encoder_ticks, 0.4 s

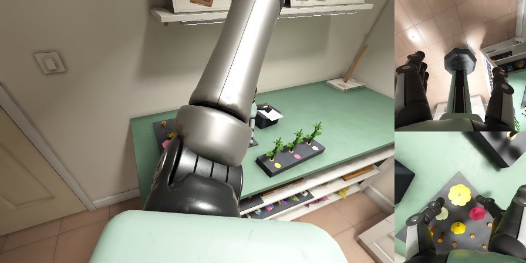R joints 25 132 -112 92 -24 35 -13, -131 -725 75, -20 7 -98, 26 96 1, 61, tips 0 -40 145, 23 103 129, 0 39 147, -23 102 129. L joints 137 12 -114 99 -71 44 -96, 484 33 294, 0 0 -100, 0 -100 0, 126, tips 0 76 145, 23 -74 147, 0 -74 147, -23 -74 147. Torso joints 629. Base. Head -86 41. Camera 58 -87 604, 5 -75 -65, -100 -7 0
2327,3551,770,3092,1778,2442,1895,61,0,-40,145,23,103,129,0,39,147,-23,102,129,3609,2190,749,3169,1243,2544,950,126,0,76,145,23,-74,147,0,-74,147,-23,-74,147,629,0,0,2048,1071,2511

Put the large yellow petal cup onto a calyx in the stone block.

2341,3535,759,3088,1783,2424,1902,62,0,-40,145,23,103,129,0,38,147,-23,103,129,3609,2190,749,3169,1243,2544,951,126,0,76,145,23,-74,147,0,-74,147,-23,-74,147,629,0,0,2048,1072,2511
